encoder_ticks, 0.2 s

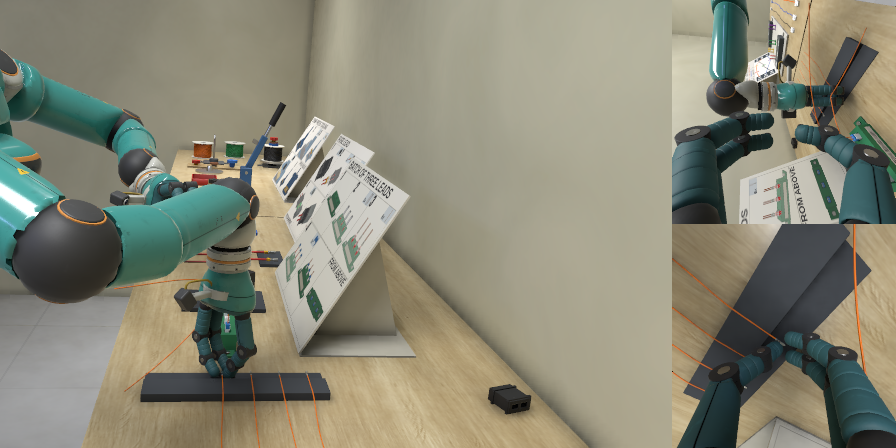R joints 69 47 -57 101 68 -91 -67, 469 -144 20, 2 1 -100, -65 76 -1, 1, tips 0 -10 145, 12 9 146, -12 9 146. L joints 63 62 -66 133 10 -20 57, 411 -28 181, 39 -88 -26, -10 24 -97, 20, tips 0 19 130, 12 -18 131, -12 -18 131. Torso joints 451. Base. Camera 421 -1020 435, 21 95 -22, 98 -19 9
2835,2587,1399,3200,2822,1012,1284,1,0,-10,145,12,9,146,-12,9,146,2759,2754,1296,3556,2159,1820,2697,20,0,19,130,12,-18,131,-12,-18,131,451,0,0,2048

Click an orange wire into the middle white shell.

2835,2587,1399,3200,2822,1012,1284,0,0,-7,145,12,6,146,-12,5,146,2760,2754,1295,3556,2160,1820,2697,21,0,19,130,12,-18,131,-12,-18,131,451,0,0,2048
